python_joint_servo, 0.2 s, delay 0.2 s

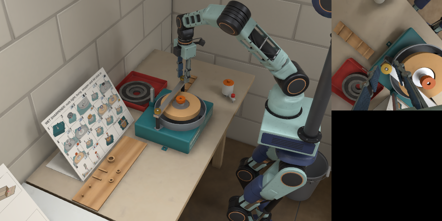R joints -28 42 -59 104 42 59 81, 496 -123 977, 0 0 -100, -78 63 -1, 42. Torso joints 381. Base. Camera 90 1328 2032, 25 -72 -64, -95 -33 1
arm.servo_j([-0.495, 0.726, -1.036, 1.815, 0.727, 1.031, 1.419])
arm.gripper.move(0.042)
torso.move(0.381)
base.move(0.000, 0.000, 0.000)

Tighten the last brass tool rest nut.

arm.servo_j([-0.363, 0.614, -0.823, 1.817, 0.552, 0.949, 0.574])
